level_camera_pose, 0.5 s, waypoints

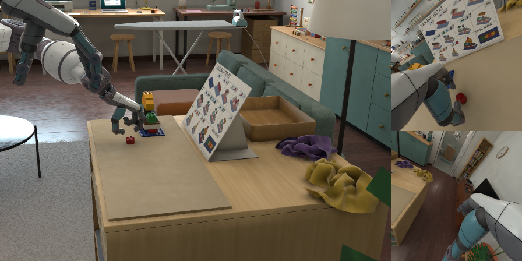R -259 250 953, -1 100 0, 100 1 -1, 119, tips 21 -14 152, 30 130 154, 6 130 155. L -240 684 1822, 0 100 2, -80 1 -60, 23, tips 24 -28 133, 25 -89 136, 9 -54 92. Base. Camera 736, 1 35 94, 100 -2 0
R435563488499600500600501499119t500500500i500500500m500500500 L440671705500600502420501440023t500500500i500500500m500500500 B500500500

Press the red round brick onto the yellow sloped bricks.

L441679706500600501420500440023i500501500
